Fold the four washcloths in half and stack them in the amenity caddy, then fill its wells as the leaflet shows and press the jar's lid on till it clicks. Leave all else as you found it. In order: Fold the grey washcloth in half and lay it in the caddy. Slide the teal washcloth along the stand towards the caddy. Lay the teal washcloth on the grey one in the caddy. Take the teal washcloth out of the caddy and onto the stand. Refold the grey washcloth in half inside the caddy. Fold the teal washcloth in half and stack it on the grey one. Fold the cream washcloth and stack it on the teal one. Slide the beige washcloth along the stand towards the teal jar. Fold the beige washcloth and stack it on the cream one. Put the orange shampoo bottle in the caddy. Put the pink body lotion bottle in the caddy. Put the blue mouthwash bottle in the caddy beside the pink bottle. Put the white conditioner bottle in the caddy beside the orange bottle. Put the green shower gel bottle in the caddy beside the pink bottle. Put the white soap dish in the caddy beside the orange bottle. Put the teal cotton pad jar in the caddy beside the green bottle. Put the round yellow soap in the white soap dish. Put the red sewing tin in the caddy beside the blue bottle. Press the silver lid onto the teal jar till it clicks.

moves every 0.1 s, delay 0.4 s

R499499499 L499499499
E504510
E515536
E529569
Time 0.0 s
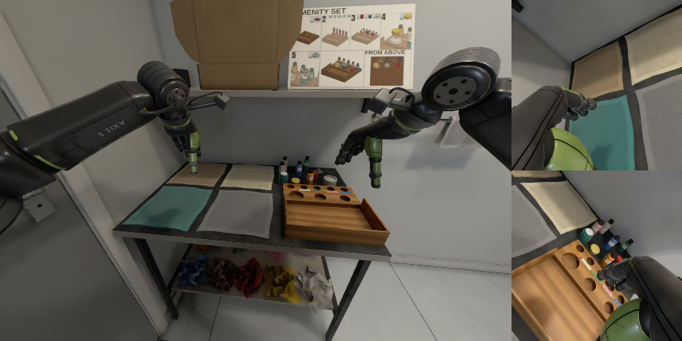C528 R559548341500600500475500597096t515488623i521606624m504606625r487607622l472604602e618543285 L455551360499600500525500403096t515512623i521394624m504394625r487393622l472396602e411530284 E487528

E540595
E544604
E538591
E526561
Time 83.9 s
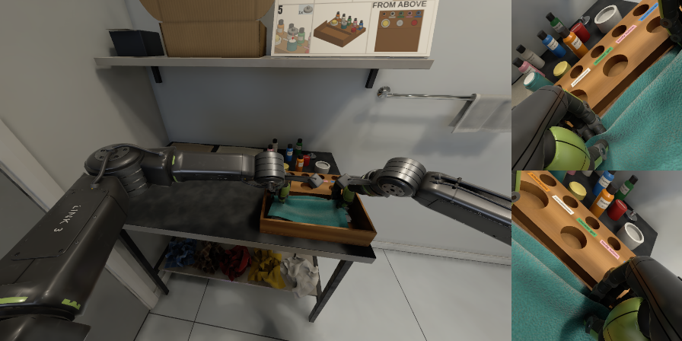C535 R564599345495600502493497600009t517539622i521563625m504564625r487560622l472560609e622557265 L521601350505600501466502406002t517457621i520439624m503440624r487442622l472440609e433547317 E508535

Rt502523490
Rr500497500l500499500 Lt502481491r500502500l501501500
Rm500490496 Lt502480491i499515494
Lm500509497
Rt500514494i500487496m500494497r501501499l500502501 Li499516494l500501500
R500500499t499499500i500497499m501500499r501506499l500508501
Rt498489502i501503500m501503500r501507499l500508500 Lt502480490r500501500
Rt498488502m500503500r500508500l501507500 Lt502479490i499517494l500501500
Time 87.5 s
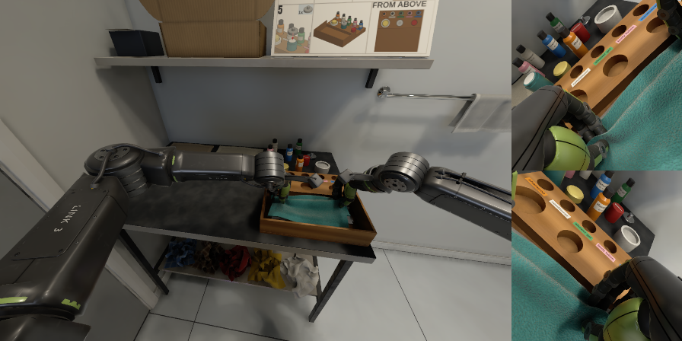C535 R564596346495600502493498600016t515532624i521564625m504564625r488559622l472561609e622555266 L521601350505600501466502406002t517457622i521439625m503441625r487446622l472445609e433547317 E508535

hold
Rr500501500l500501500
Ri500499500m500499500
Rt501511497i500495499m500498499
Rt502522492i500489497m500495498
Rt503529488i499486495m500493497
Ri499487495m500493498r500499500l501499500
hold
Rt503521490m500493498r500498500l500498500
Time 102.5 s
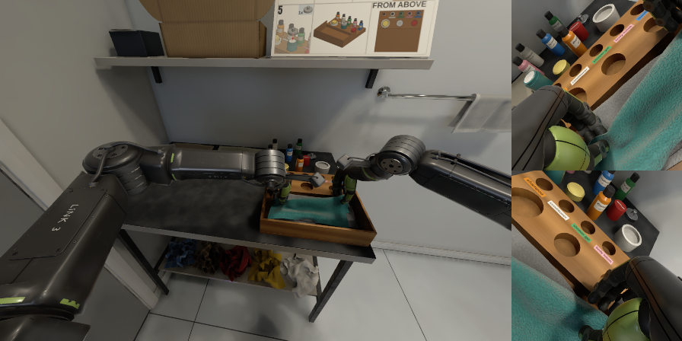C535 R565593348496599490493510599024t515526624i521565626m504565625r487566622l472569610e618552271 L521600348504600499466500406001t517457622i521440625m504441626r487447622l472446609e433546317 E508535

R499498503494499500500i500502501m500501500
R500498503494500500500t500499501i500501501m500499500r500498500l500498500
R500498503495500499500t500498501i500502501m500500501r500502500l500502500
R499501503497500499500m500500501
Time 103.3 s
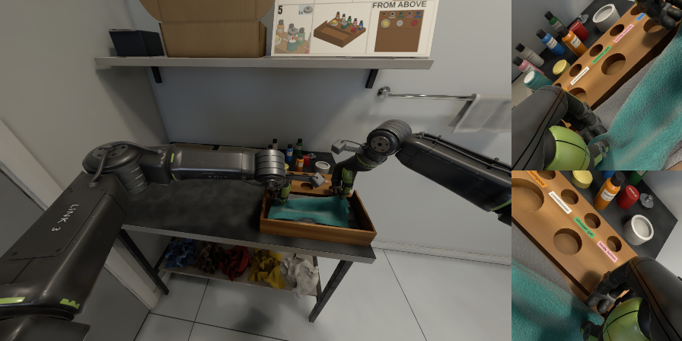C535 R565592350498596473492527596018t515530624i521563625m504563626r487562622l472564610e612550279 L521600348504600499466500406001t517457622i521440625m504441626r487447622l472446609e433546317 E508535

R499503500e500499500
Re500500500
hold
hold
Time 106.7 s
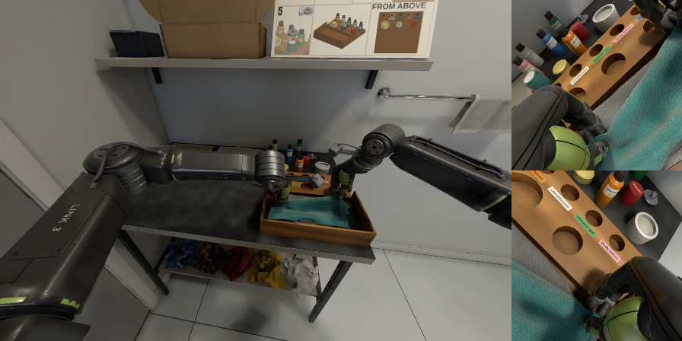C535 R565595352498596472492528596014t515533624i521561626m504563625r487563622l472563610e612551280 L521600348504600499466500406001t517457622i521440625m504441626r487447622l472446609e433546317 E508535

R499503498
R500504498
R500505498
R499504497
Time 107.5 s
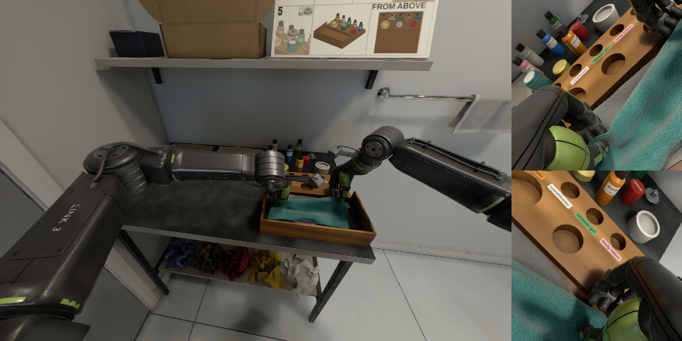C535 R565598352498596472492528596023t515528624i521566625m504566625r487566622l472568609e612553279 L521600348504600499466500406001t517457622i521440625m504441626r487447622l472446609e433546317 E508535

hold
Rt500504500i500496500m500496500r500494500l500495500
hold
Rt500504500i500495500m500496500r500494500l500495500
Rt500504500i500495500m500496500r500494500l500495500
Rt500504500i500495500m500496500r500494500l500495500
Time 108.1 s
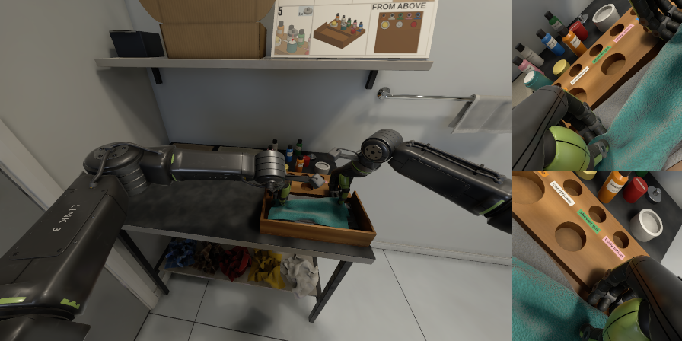C535 R565598351498596472492527596022t515528624i521565625m504565625r487565622l472567609e612553279 L521600348504600499466500406001t517457622i521440625m504441626r487447622l472446609e433546317 E508535

Rt500504500i500495500m500496500r500494500l500495500
Rt499505500i500495500m500495500r501494500l500495500
Rt499505500i500494500m500495500r501494500l500495500
Rt499506500i500494500m500495500r500494499l501495500
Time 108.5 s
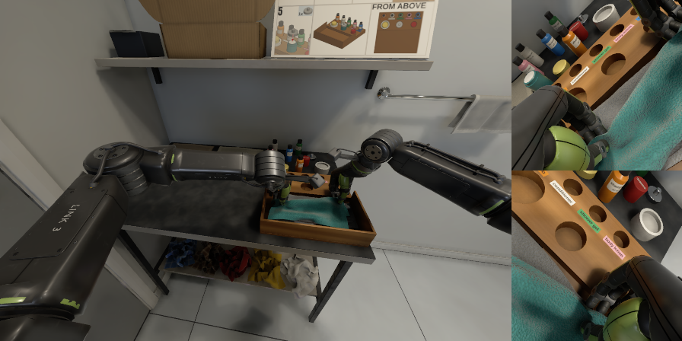C535 R565598351498596472492528596012t516532624i521559625m504559625r487557622l472560609e612553279 L521600348504600499466500406001t517457622i521440625m504441626r487447622l472446609e433546317 E508535

Rt499504499i500493499m500494499l501495500
Rt499503499i500492498m500493499l500495500
Rm500493499r500499500l500496500
Ri499494498m500493499
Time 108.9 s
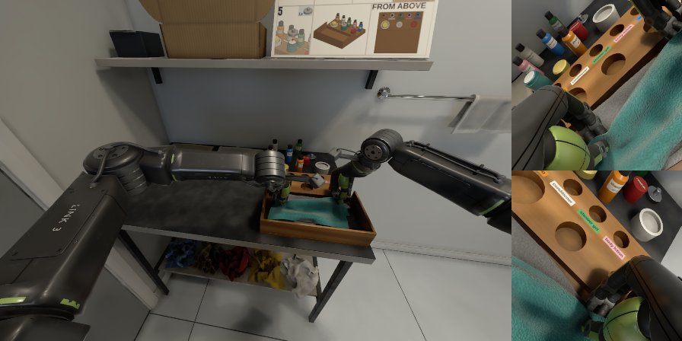C535 R565598351498596472492527596007t516533626i522555626m504556626r488550622l472554609e612553279 L521600348504600499466500406001t517457622i521440625m504441626r487447622l472446609e433546317 E508535

Rt500513497m500497498
Rt501526492i498489496m501494496
Rt503536485i498483492m501492494
Rt503537483i497481491m501490494
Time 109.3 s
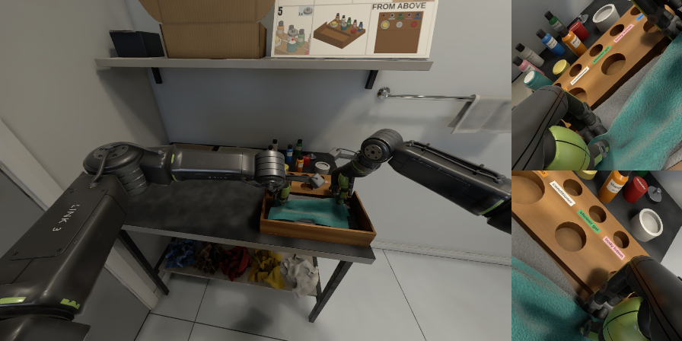C535 R565598351498596472492527596005t516531626i522551626m504552627r487547621l472549609e612553279 L521600348504600499466500406001t517457622i521440625m504441626r487447622l472446609e433546317 E508535

Ri498480491
hold
hold
hold
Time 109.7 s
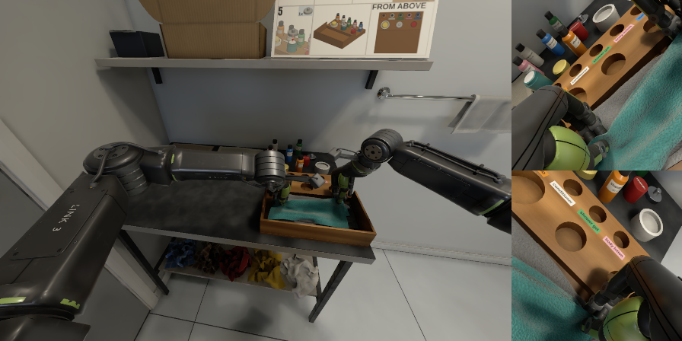C535 R565598351498596472492527596002t516535625i520552626m503552626r487547621l472549609e612553279 L521600348504600499466500406001t517457622i521440625m504441626r487447622l472446609e433546317 E508535

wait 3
R499496498501500500500 L499497499
R499493496502500500500 L499494500
R499490495504500500500 L500491500
R499488494505500500500 L500488500
R499487493505500500500 L499487500
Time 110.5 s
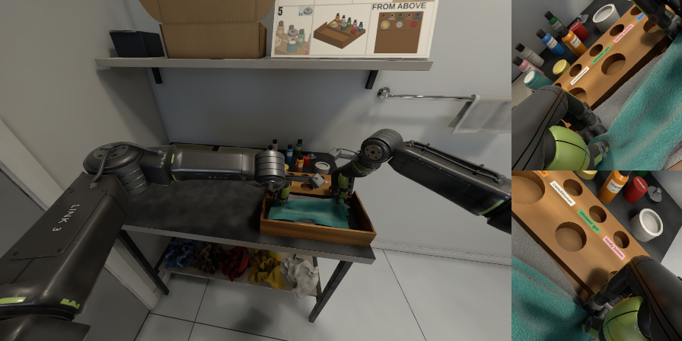C535 R565598351498596473492527596002t516535625i521551626m503552626r487547621l472549609e612553279 L521600348504600499466500406001t517457622i521440625m504441626r487447622l472446609e433546317 E508535

R498487493504500501500 L499487500
R498486493504501501500 L499487500
R498487494505500500500 L500487500
R499490495504500500500m502489495 L499490500
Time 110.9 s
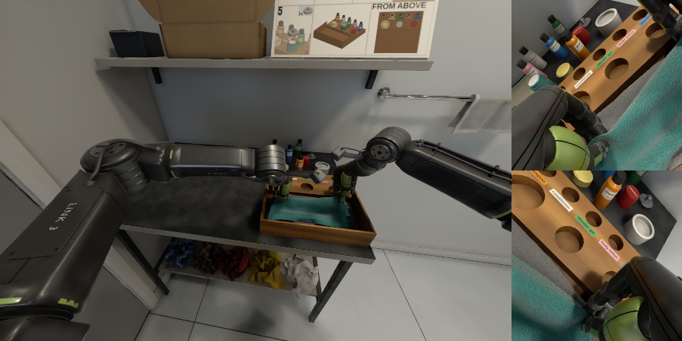C535 R565594349497598479492521597002t516535625i521552626m503552626r487547621l472549609e615552276 L521596348504600499466500406001t517457622i521440625m504441626r487447622l472446609e433544317 E508535

R499493497e501495498 L499493499
hold
R498498499
L499499500
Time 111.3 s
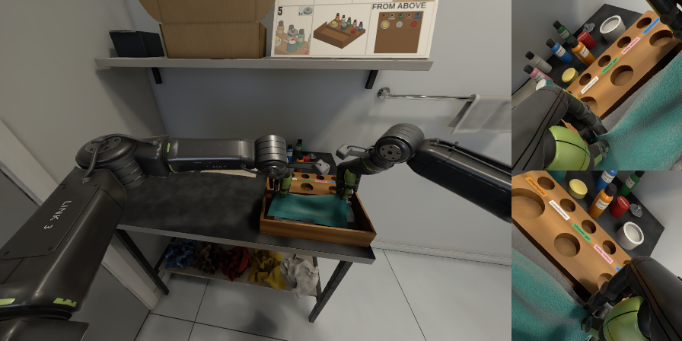C535 R564589347496599485492514599002t516535625i521552626m503552626r487547621l472549609e617551273 L521591349504600499466500406001t517457622i521440625m504441626r487447622l472446609e433542316 E508535

hold
hold
hold
R499493497501500500500 L499492498
R499486495502500500500 L498485496
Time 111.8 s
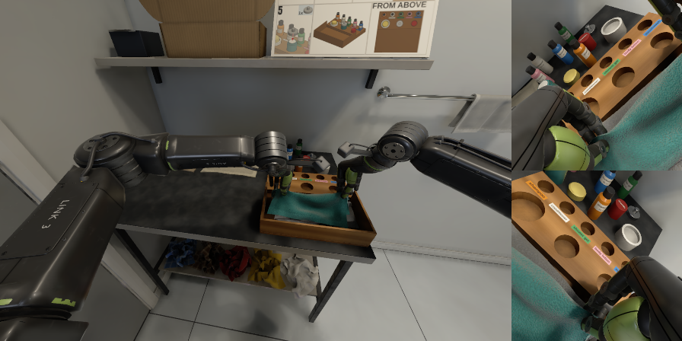C535 R564588347496599485492514599002t516535625i521552626m505552626r487547621l472549609e617549272 L521590349504600499466500406001t517457622i521440625m504441626r487447622l472446609e433541316 E508535

R498478492503500500500 L498477495
R498473491504500500500 L498472495
R498471492504500500500 L498469496
R498471492503500500500 L499470497
R498471493504500500500 L499470497
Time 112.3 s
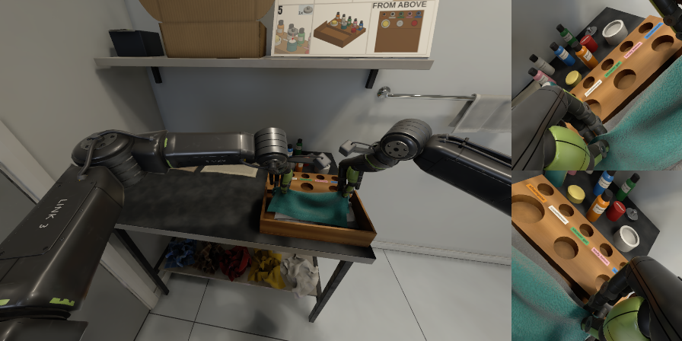C535 R564584345496599487492513599002t516535625i521552626m505552626r487547621l472549609e618548271 L521586348504600499466500406001t517457622i521440625m504441626r487447622l472446609e433538316 E508535

R498471494504500500500 L499471497
R498472494504500500500e500489497 L499473498
R498476495503500500500e500490497 L498476499
R499482496502501500500e500491497 L498482499
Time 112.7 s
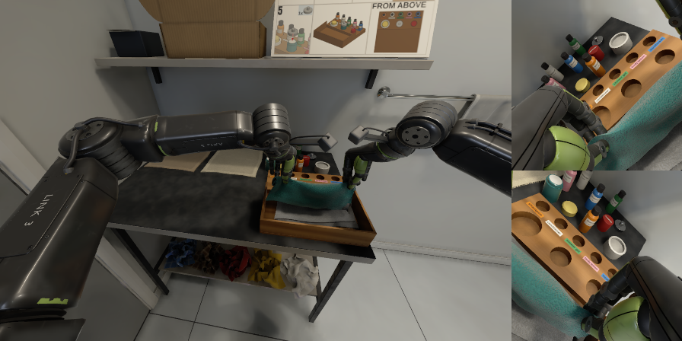C535 R564572342496600493492507599002t516535625i521552626m505553626r487547621l472549609e619544269 L520574347504600499466500406001t517457622i521440625m504441626r487447622l472446609e433532314 E508535

R499488498502500500500e500495498 L499488499
R499493499501500500500e500499500 L499493499
hold
hold
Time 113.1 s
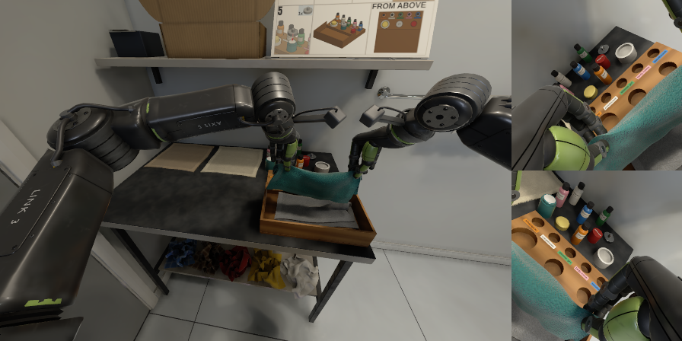C535 R564562341496600498493501600002t516536625i521552626m505553627r487547621l472549609e619540268 L520563346504600499466500406001t517457622i521440625m504441626r487447622l472446609e434527313 E508535

hold
hold
hold
hold
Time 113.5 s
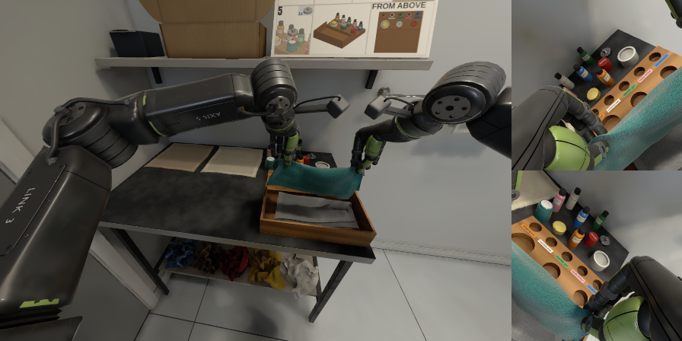C535 R564560340496600500493500600002t516536625i521552626m505553627r487547621l472549609e619540267 L520561346504600499466500406001t517457622i521440625m504441626r487447622l472446609e434527313 E508535

R490498500 L491499500
R481498501 L481499501
R471497503 L471499503
R465497503 L466499504
R463498503 L464499504
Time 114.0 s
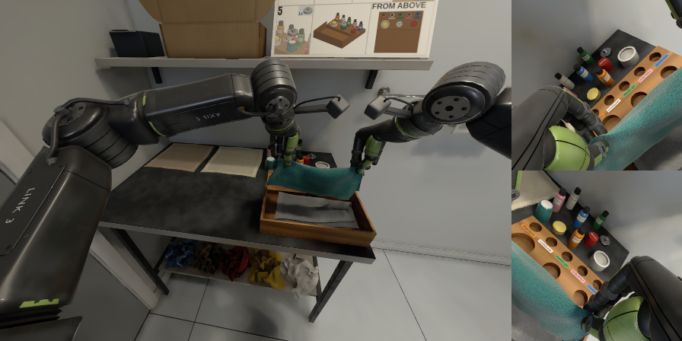C535 R563560340496600499493500600002t516536625i521552626m505553627r487547621l472549609e619540268 L520561346504600499466500406001t517457622i521440625m504441626r487447622l472446609e433527312 E508535

R463498503 L464499503
R463498503e478490519 L463499502
R463498503e478491518 L464499503
R463499502e476492518 L464499503
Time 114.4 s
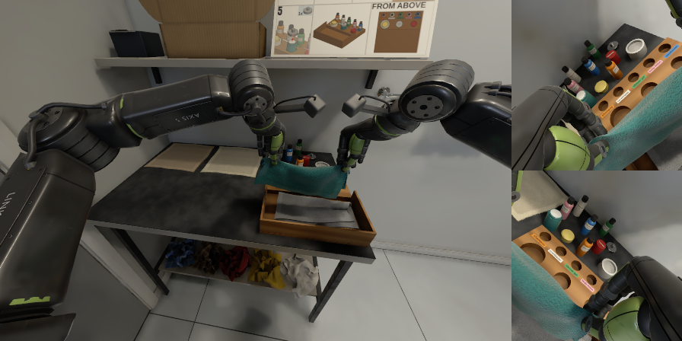C535 R551559342496600499493500600002t516536625i521552626m505553627r487547621l472549609e612537276 L508561348504600499466500406001t517457622i521440625m504441626r487447622l472446609e421529310 E508535

R463499502e476493517 L464499503
R463499502 L463500502
R463499503 L463499502
R461500503 L462500503
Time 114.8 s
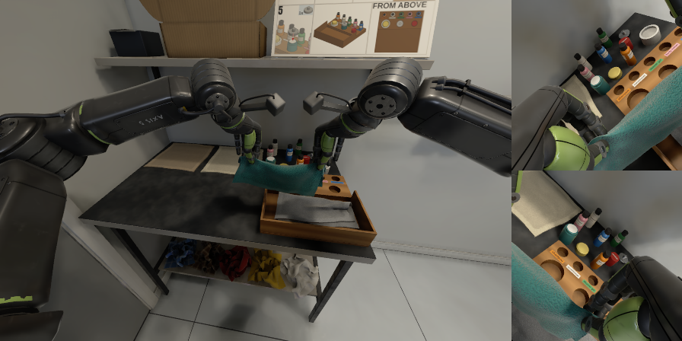C535 R535559343496600499493500600002t516536625i521552626m505553627r487547621l472549609e602533284 L492561349504600499466500406001t517457622i521440625m504441626r487447622l472446609e408532305 E508535

R461500502501500501500 L462501503e474507481
R463501502 L463502502
R465501502 L464501501
R467501501 L467502500
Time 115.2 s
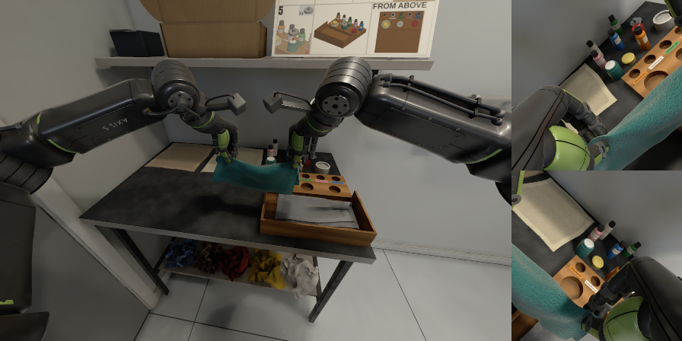C535 R519559345496600499493500600002t516536625i521552626m505553627r487547621l472549609e590530292 L476561351504600499466500406001t517457622i521440625m504441626r487447622l472446609e397536298 E508535

R469502500e472495507 L469504500
R471508499 L472509499
R473515497 L473515498
R477524497 L477523498
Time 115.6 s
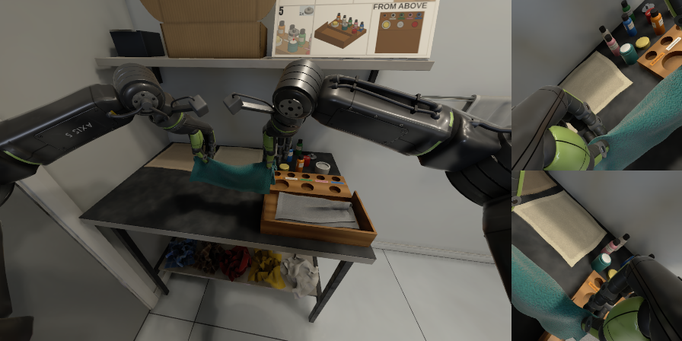C535 R503560346496600500493500600002t516536625i521552626m505553627r487547621l472549609e577529297 L460562352504600498466500406001t517457622i521440625m504441626r487447622l472446609e387540290 E508535

R482531499 L482530499
R491534504 L490532502
R499533510 L498530505
R503529516e497515504 L503528510
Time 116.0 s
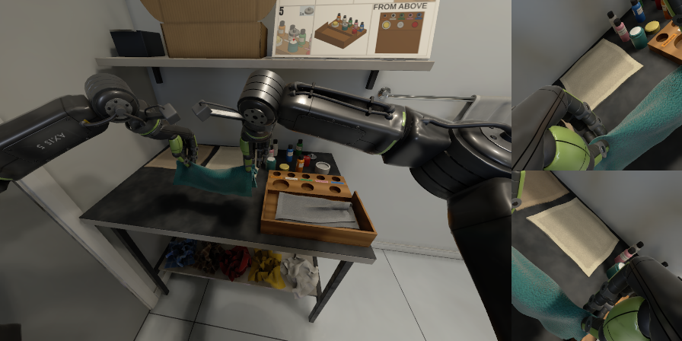C535 R491565345496600500493500600002t516536625i521552626m505553627r487547621l472549609e567531299 L448568352504600498466500406001t517457622i521440625m504441626r487447622l472446609e381545283 E508535

R505525521 L503526514
R505523524 L503524518
R505522526 L504523520501500500500e507504511
R505522526 L504523520e507503510
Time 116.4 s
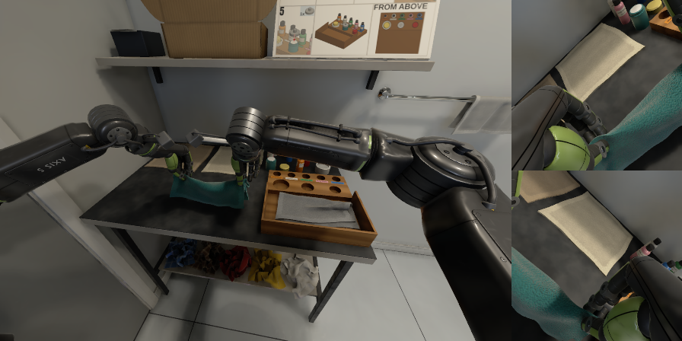C535 R487580349495600500493500600002t516536625i521552626m505553627r487547621l472549609e565539302 L444582353504600498466500406001t517457622i521440625m504441626r487447622l472446609e379550281 E508535

R506524524 L504520519
R505523520 L503518516
R504518517501500500500 L503516514
R503515511 L502514510
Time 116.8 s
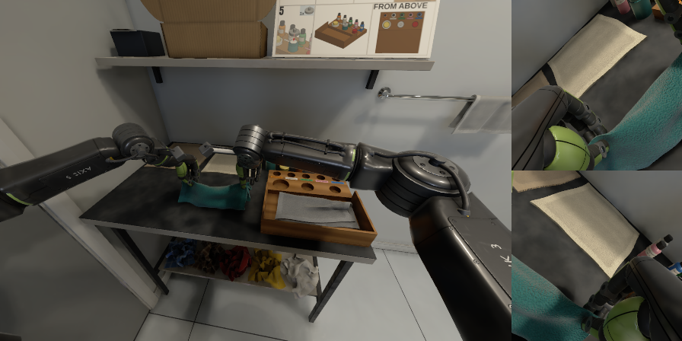C535 R489590360495600499493500600002t516536625i521552626m505553627r487547621l472549609e563545303 L445594361504600498466500406001t517457622i521440625m504441626r487447622l472446609e382552285 E508535

R502510507e495505501 L502509506
R501505503e497499500 L501504502
Re498498500 L501500500
hold
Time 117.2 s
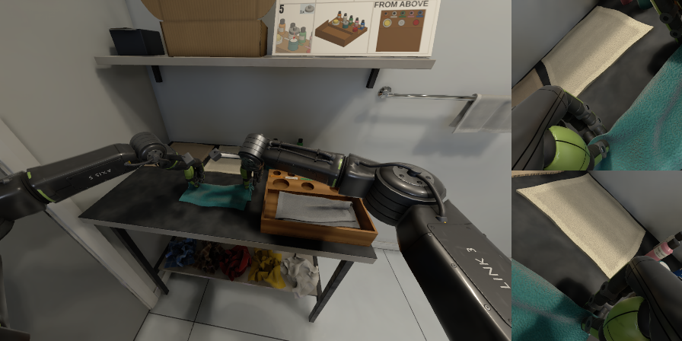C535 R490599368495600499493500600002t516536625i521552626m505553627r487547621l472549609e560551304 L446601368504600498466500406001t517457622i521440625m504441626r487447622l472446609e385553289 E508535

hold
hold
R501498500t503534484i498480491m500489494 L501498500
R501496500t501522491i499491497m500497497r499507501l498507501 L501496500t501488494i500510496m501503497r500494501l499494501
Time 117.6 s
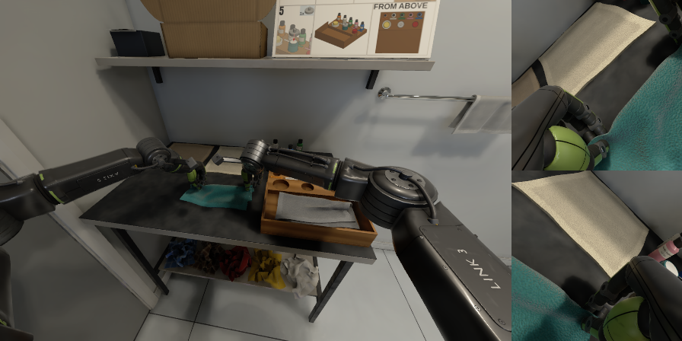C535 R490602370495600500493500600002t516536625i521552626m505553627r487547621l472549609e560551304 L446603370504600499466500406001t517457622i521440625m504441626r487447622l472446609e385554290 E508535

Rt500499498i500510500m499513499r499519502l498517502 Lt499510501i500495500m500491500r500486501l498485501
Rt499483499i500521500m500518499r498528500l498526500 Lt498525502i500485500m500483500r500481500l500478500
Rt499479500i500524499m500523500r501520500l501521499 Lt498528502i500482500m500483500r501480499l501482499
Rt499480500i500520498m500516499r502509499l502512499 Lr501487499
Rt500491500i500509499m500508499r502506499l502507499 Lt500509500i500495500m500496500l501495499
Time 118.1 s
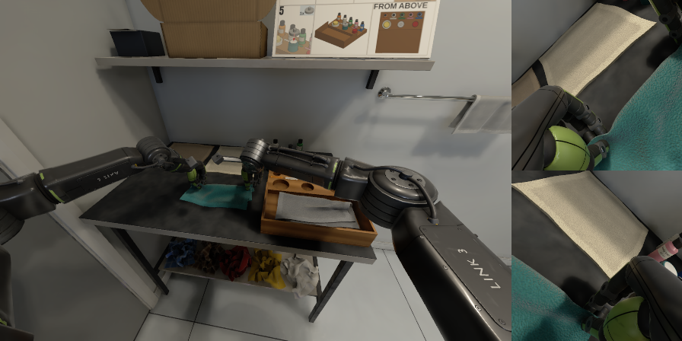C535 R490601370495600500493500600003t516536625i521553626m504554626r487550622l471552610e560551304 L446603370504600499466500406002t517457622i521439625m504440625r487444622l472443610e385554290 E508535

R501497499t500498500i500502500 L501497499t500502500r500498500
R501488499m500499500 L501487499t500499500
R502477498t500503500i500500501m500501500r499500500l501500500 L501476499t500497500r500504500l500503500
R507467495t500508499i500498499m500499500r500499500l500499500 L500473497t501492500i500503500m500502500r500506500l500505500
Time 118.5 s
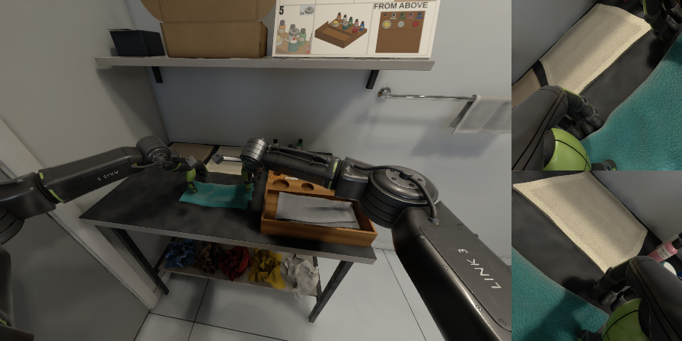C535 R490601370495600500493500600046t515516624i521577625m504578625r487573622l472576610e560551304 L446603370504600499466500406047t515484624i521422625m504423625r488423622l472422609e385554290 E508535

R514464492t500504500i500495499m500496500r500496500l500497500 L500476494t500496501i500505500m500505500r500505500l500505500
R526468488t500506499m500498500 L500483490t500496500i500505500m500505500r500503500
R536477485t501515497i500491499m500496499 L500490489t500498500i500502500m500502500
R540487484t500502500i500500501m500499500e539492490 L500496490t501486497i500507499m500504499
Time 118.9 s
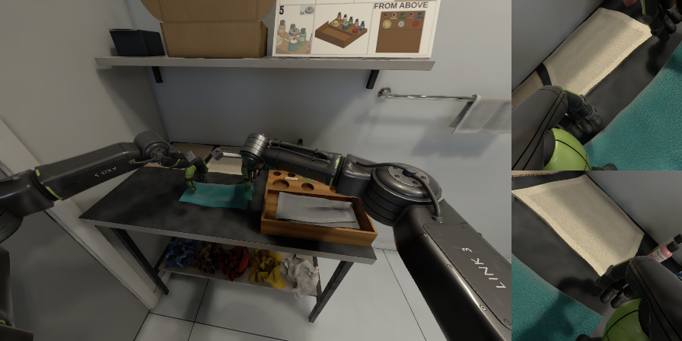C535 R491595370495600500493500600046t515517624i521578626m504578625r487577621l473579609e561547303 L446597370504600499466500406046t515483624i521422625m504422626r488424622l472422609e385552290 E508535

R540495485499499499500t501510499i500495500m500496500 L499498492t500495499i500503499m500502499
R540499485499498499500t499491502i500503501m500499501 L499499493t501489498i500507499m500505499
R542499485500498499500i500502500 L500499494t499507502i500498501m500500501
R545499485500498498500 L500499494m500499501
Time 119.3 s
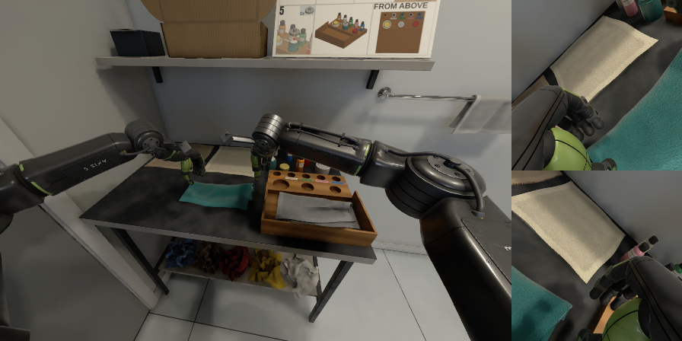C535 R503583365495600501493499600029t515528623i521570624m504574624r488574621l472576609e576542300 L446591367504600499466500406036t515478624i521427625m504427626r488428622l472426609e384550288 E508535

R546499485500497498500e537500479 L500498494
R545499484499497498500e537501476 L500498494t500504500m500499500
R545499485499497499500e534502475 L500499494
R545500486500497499500 L500499495
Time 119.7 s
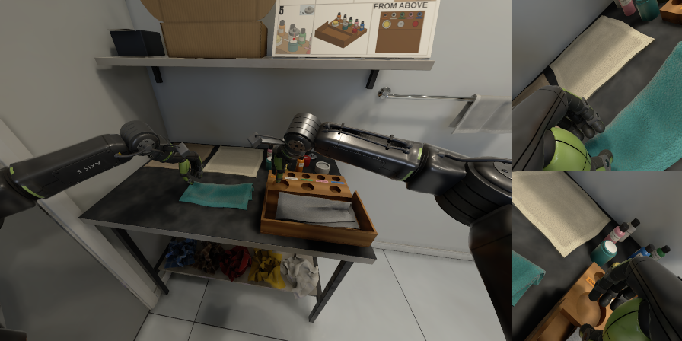C535 R520583359497600501491499600035t515523624i521572625m504573625r488574621l472576609e593542293 L446591364504600499466500406026t516471624i521432625m504430625r488428622l472426609e382551286 E508535

R545500486500498499500 L499499495
R542502486500498499500 L499499494
R540505487 L500500493
R536512489500499500500 L500501493
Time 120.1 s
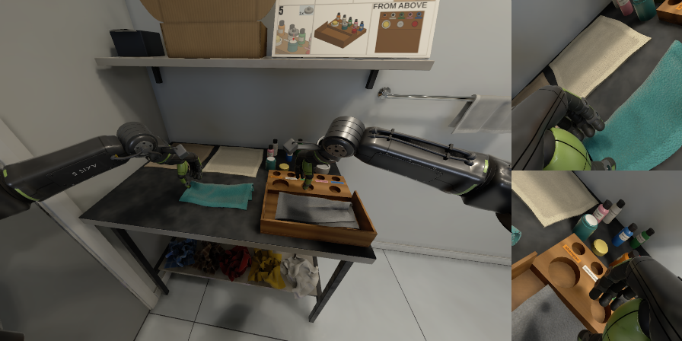C535 R540583353499600500486500599037t514521624i521573625m504573625r488574621l472576609e608543282 L445591362504600499466500406034t515478624i521429626m504429625r488428622l472426609e381551285 E508535

R530517490500499500500 L500501494
R522515493 L500501495
R515510495e507502489 L499501497
R508505497 L499500498
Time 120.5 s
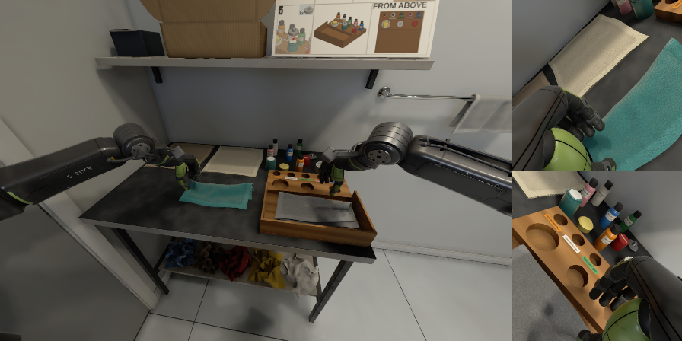C535 R558585348500600501484499599037t514521624i521573625m504573625r488574621l472576609e619547271 L445591360504600499466500406034t515478624i521429626m504429625r488428622l472426609e380551283 E508535

hold
hold
hold
hold
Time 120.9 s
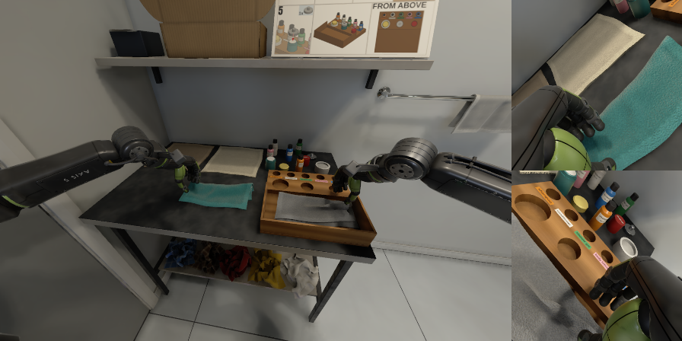C535 R566591346500600501483499599037t514521624i521573625m504573625r488574621l472576609e623550265 L444592358504600499466500406034t515478624i521429626m504429625r488428622l472426609e379551282 E508535

hold
R501498499 L501499499
hold
L501499499
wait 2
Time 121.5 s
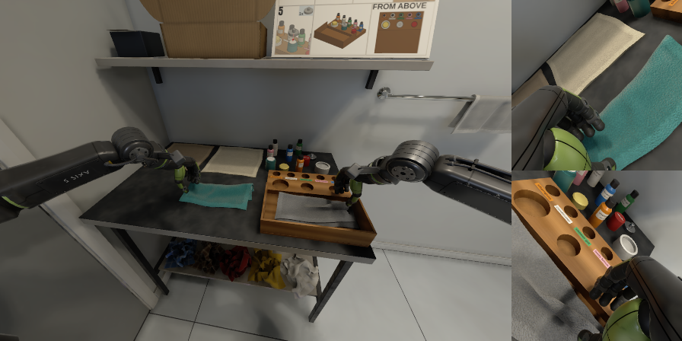C535 R566591346500600501483499599037t514521624i521573625m504573625r488574621l472576609e623550265 L444592358504600499466500406034t515478624i521429626m504429625r488428622l472426609e379551282 E508535

R499507499
R499516498499499500500
R499520498
R499519498
R499515498
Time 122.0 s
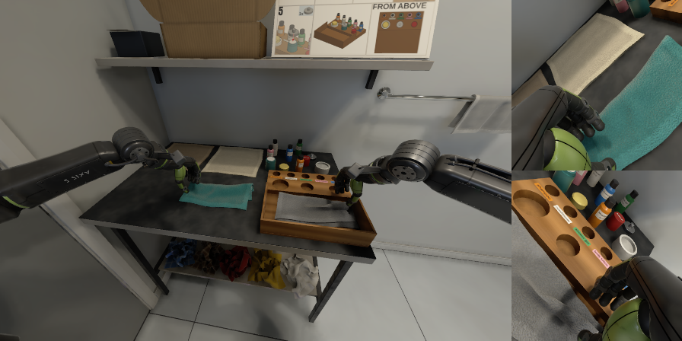C535 R566592346500600501483499599037t514521624i521573625m504573625r488574621l472576609e623550265 L445592358504600499466500406034t515478624i521429626m504429625r488428622l472426609e379551282 E508535

R500511499
R500507499
R500505499
Rt501499500
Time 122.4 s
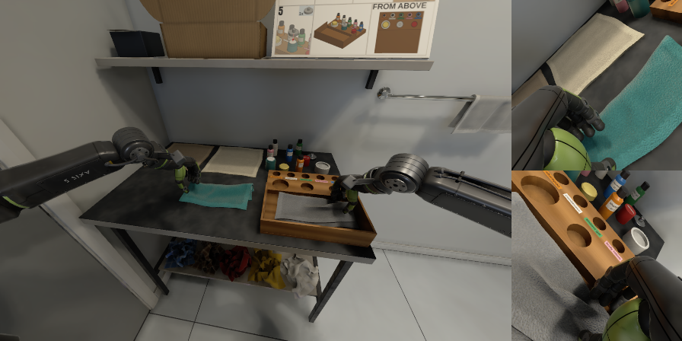C535 R566600345500600500482500598037t514521624i521573625m504573625r488574621l472576609e623553265 L445592358504600499466500406034t515478624i521429626m504429625r488428622l472426609e379551282 E508535

Rm500501500
hold
hold
R501502498501500500500
